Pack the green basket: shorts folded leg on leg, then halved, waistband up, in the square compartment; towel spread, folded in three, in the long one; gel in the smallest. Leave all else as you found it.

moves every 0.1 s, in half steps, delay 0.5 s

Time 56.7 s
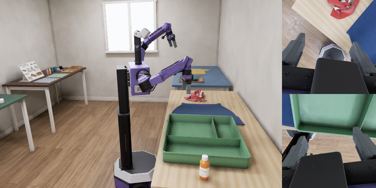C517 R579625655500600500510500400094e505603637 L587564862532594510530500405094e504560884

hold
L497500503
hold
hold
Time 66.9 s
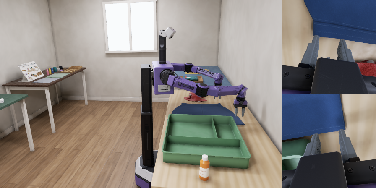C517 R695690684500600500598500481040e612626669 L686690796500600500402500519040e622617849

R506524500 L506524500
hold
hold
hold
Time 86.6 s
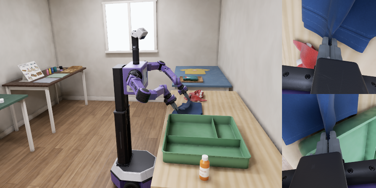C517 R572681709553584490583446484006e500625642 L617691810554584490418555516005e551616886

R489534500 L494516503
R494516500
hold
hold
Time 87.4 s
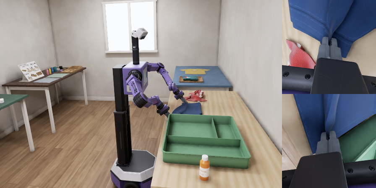C517 R560702711563577488575436485005e495634644 L610702811563577488425564515005e549621887

R504496499500500497511 L503496500500500500511
R507492499500500497525 L507492499500500500525
R511488498500500500500 L511488498500500503500
R511488498500500506500 L511490498500500506500
R507492499504500516500 L507494499502500514500
R497498500505500526500 L499498501506500524500
R487502501507500534500 L489502502507500534500
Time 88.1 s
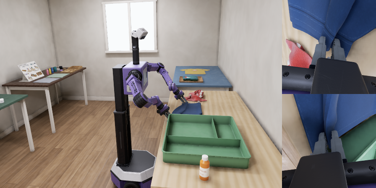C517 R560702711563576488575436485027e495634644 L611702811563577488425564515028e549621887

R479506503507500537500 L479504503508500539500e515488489
R473504506508500539500 L472506504507500540500
R470506509507498537500e510496502 L470506506507500537500
R467504509507498537500 L467504506507500537500
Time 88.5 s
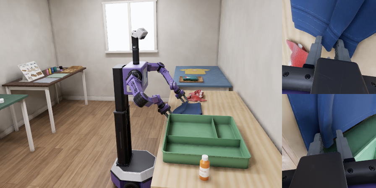C517 R562701710560579488578439485030e496633644 L612701811560579488422561515030e549620887

R469506507507500534500 L467504506507500534500
R476504503505500526500 L476502503503500524500
R487502501
hold
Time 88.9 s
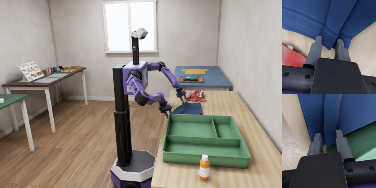C517 R558701711542590492589457483030e498630643 L609701812541591492411542517030e552618885

hold
hold
R506498497501502513500 L503498500505500514500
R513496496503502527500 L506496500507498529500
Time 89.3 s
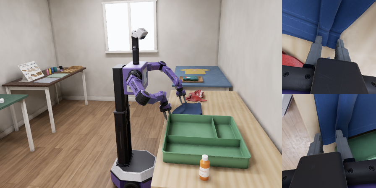C517 R554702712525597496595475482030e499629643 L604702812525597495405525518030e554616883

R517494495507502537500 L510494499508500539500
R516496496508500541500 L511496498508500541500
R511498498508500539500 L509498498507500540500
R507500499507500537500e535508517 L506500497507500537500
R503504500504500528500 L501504499504500528500
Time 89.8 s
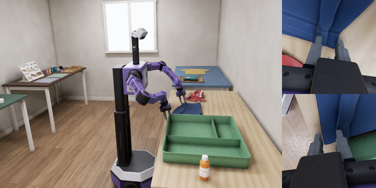C517 R553702712523597496596477482030e500629644 L604702813523597496405523518030e554616883

R501508501505500520500 L500508497502500520500
R494510503502500511500 L494510500502500511500
R487510504 L489510502e500510497
R481506503 L481508506e493508510
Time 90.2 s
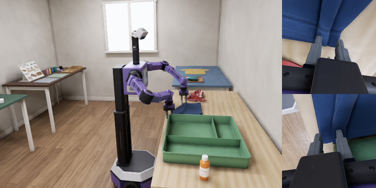C517 R556701711501600500598499481030e507628646 L606701812501600501402500519030e561614876

R479504503 L479504506
R476502503 L476504506
R474502505 L473502503
R473502506 L472504504
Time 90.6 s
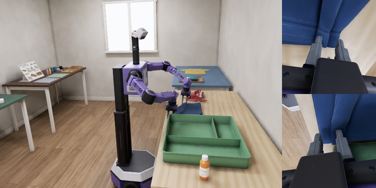C517 R557702711487599503597513481030e510629648 L606702812486599503403486519030e564615871

R473504506 L472504504
R473504506 L474504505
R474502505 L476502506
R474502505 L474502505
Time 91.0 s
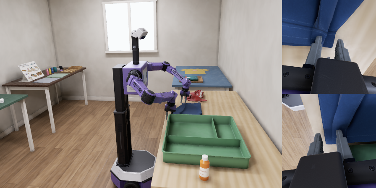C517 R553703712486599503597514481030e509629647 L603703813486599503403486519030e563616872

R473500503 L474500505
R474500505 L474500505
R474498505 L474498505
R476494506499500496500 L474494505499500496500
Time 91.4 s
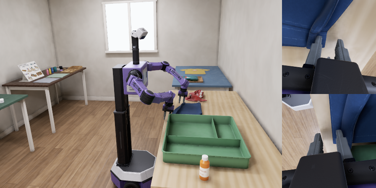C517 R549704713486599502597514481030e507629646 L598704814486599503403486519030e561615875

R477486505498500491500 L477486505498500491500
R480472502498500486500 L480472505496500487500e472496531
R483456502496500484500 L484456504496500484500
R493440501498500483500 L493438501498500483500
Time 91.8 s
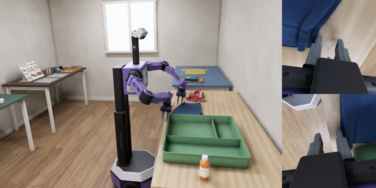C517 R544704714486599503597514481030e505629645 L594704814486599503403486518030e560615877

R499430501496500484500e482478489 L499430499498500483500
R503446500498500489500 L501446499
hold
hold
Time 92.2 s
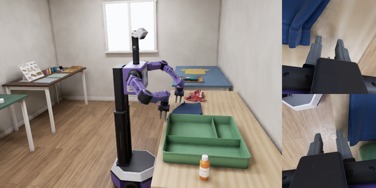C517 R541703714489599502598511481030e503628644 L590703815489599503402489519030e557614881

hold
hold
hold
B504500500
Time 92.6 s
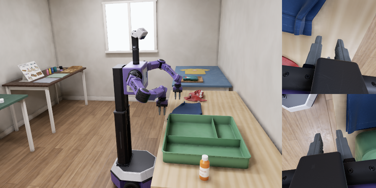C517 R540692715500600500598500481030e499624642 L589692815499600501402499519030e552611886

B516500500
R501500499 B530500500
B536500499
B528500499
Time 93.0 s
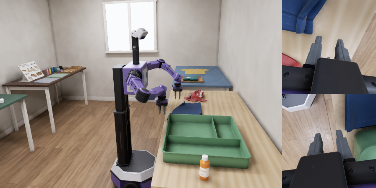C517 R540691715500600500598500481030e499624642 L589691815500600501402499519030e552610886

hold
hold
hold
hold
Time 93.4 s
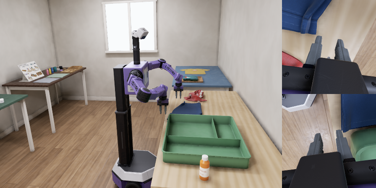C517 R544690714501600499598499481030e505624641 L593690814500600501402500519030e557610885

hold
hold
hold
hold
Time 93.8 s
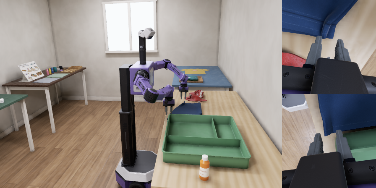C517 R553691712500600500598500481030e512624640 L603691813499600501402499519030e565610883

hold
hold
hold
hold
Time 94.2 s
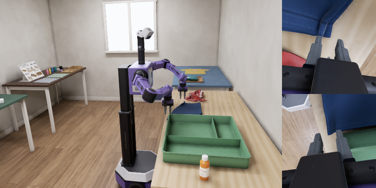C517 R552691712500600500598500481030e511624640 L602691813499600501402499519030e564610883

R501488504500506500534 L504488496500506500534
R501476510500514500500 L510474488500514500500
R505458517500524500500 L522454480500524500500
R510448523500530500500 L530442470500532500500
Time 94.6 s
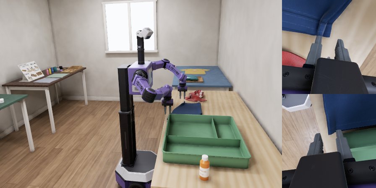C517 R552691712500600500598500481030e511624640 L601691813500600501402500519030e564610883

R513440526500536500500 L534434466499536499500
R513440529500538500500 L534434463499538499500
R513442532500538500500 L533436462499538499500
R513446535501538501500e546484518 L531440460500538500500e527484467
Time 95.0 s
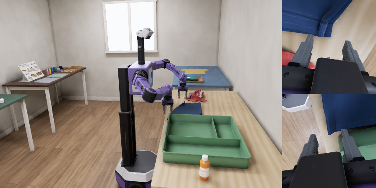C517 R552690712500600500598500479050e512623640 L602690813499600501402499520062e565610883

R516452535501538501500 L530446459500538500500
R516458535501538501500 L532452457499538501500
R517466536500538500500 L530458456499538501500
R517472536500538500500 L530466456500538500500
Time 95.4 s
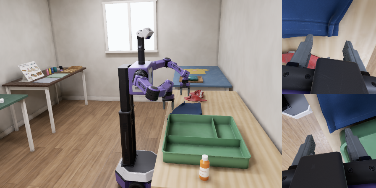C517 R554681716500600500593500462064e518620641 L606681808500600501407500538064e569606879

R518478538500538500500 L529474455500538500500
R517482539500538500500e544488527 L529482452499538499500
R520484539500538500500 L528488450499538499500e527504453
R519486542500538500500 L528490450499538499500e526512454
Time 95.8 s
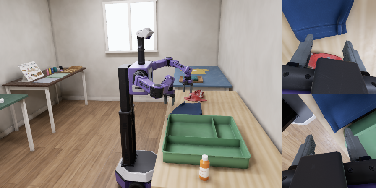C517 R556672722500600500580500440064e526617644 L612670800500600500420500559064e573603873

R522486545501538499500 L526492449500538500500
R522488545501538499500 L528492447500538500500
R524490546501538499500 L525496444500538500500
R524490546500538500500 L525494442499538499500
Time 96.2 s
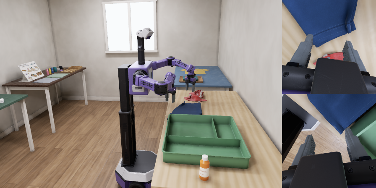C517 R559667728500600500565500424064e534613649 L617665793500600500435500576064e578601866

R525490548500538500500 L524496440499538499500
R525490551500538500500e539480546 L524496440499538499500
R526490552501538499500e535484544 L522496439500538500500
R526492552501538499500e535486550 L523496436500538500500
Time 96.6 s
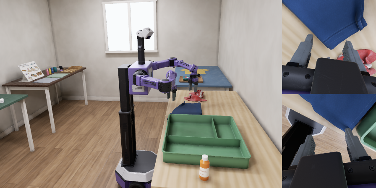C517 R563665736500600500547500412064e541611655 L622663784499600500453500588064e582603858

R529494552501538499500e533486551 L523496433500540500500
R529494552500538500500e532482552 L523496433499538499500
R529496555500538500500e530484554 L521498432499538499500
R529496555500538500500e527484554 L520500433499536499500
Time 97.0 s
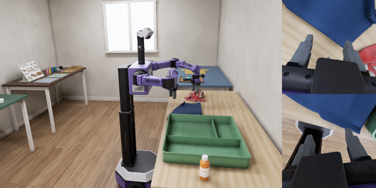C517 R567664743500600499526500403064e548606662 L626663774500600500474500597064e586604848

R526496549501532499500e522486548 L517498441499532499500
R521498538501524499500e517492539 L512500454500526497500
R513500523501514499500 L507500472
R505500512
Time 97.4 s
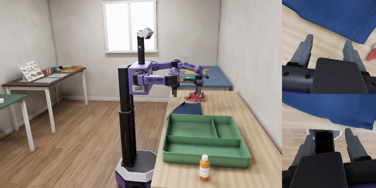C517 R571662751500600500507500400064e554604670 L629662765499600500494500600064e588605836

hold
hold
hold
R499516499 L500516500
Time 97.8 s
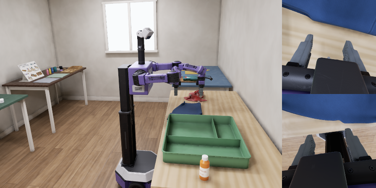C517 R576662760500600499486499401064e559601679 L632662754499600500514500599064e588607824

R497534500 L497534500
R497562500e503536500 L496562501
R496580501e504552502 L494580500
R497592500e503562503 L493594501e499554499
R496596501e501560504 L493596501
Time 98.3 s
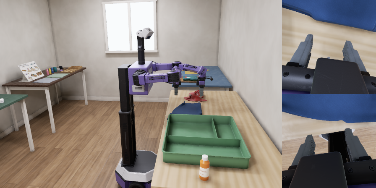C517 R577662762500600500481500402064e559601680 L633662751500600500518500598064e588607822

R496598501e498564504 L492598500499502501500
R496598501e497562506 L493598501
R496596501e495558507 L493598501
R497594500e494556508 L493594501
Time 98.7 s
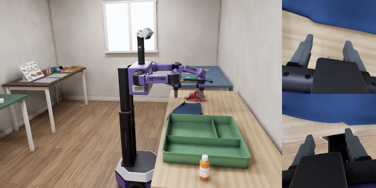C517 R577670762500600500482500402064e560606680 L633670751500600500518500598064e588611822

R497582500e493550507 L494580503
R497564500 L496562501
R497538500 L496538501
L497518500
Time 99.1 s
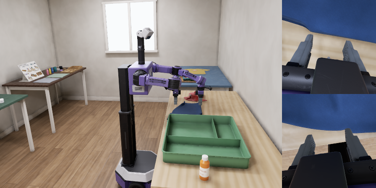C517 R576684762500600500482500402064e560617681 L632684751500600500519500598064e587620822

hold
hold
hold
R500500500 L500500500
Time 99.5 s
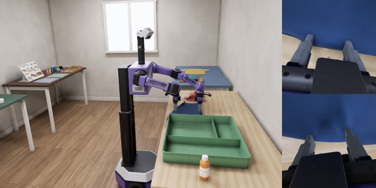C517 R576701762500600500481500402064e559625683 L630701752499600500519500598064e585627820

R500502500 L500502500
R500504500 L500504500
R500506500 L500506500
R500506500 L500506500
R500506500 L500506500
R500506500
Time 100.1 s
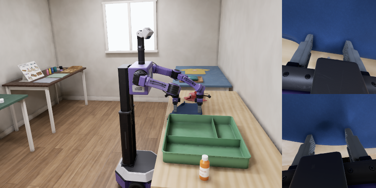C517 R576703762500600500482500402064e558626683 L630703752500600500519500598064e585628820

R500506500 L500504500
R500506500
R500506500 L500504500
R500506500 L500504500
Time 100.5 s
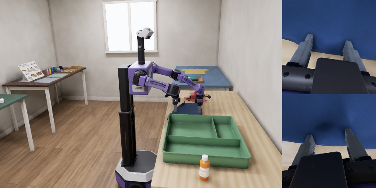C517 R576704762500600500482500402064e558627683 L630704752500600500519501598064e585628820

L500506500
R500504500500500500492 L499504499500500500492
R500504500 L499504499
L499504499
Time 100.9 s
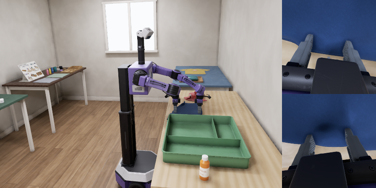C517 R576705762500600500482500402064e558627683 L630705752500600500519500598064e585628819

R500504500 L500504500
R500504500500500500492 L500506500500500500493
hold
R500506500
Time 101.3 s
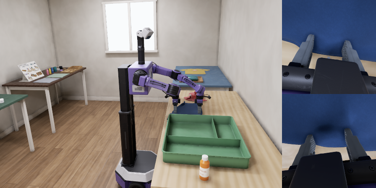C517 R576706762500600500482500402056e558627683 L630705752500600500519500598056e585629819

hold
R500506500501500501493 L500506500500500500492
hold
R500504500 L500508500
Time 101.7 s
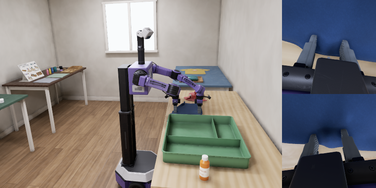C517 R576706762500600500482500402048e558628683 L630705752500600500519500598049e585629819

hold
R500506500500500500492 L500506500501500501492
hold
L501508501
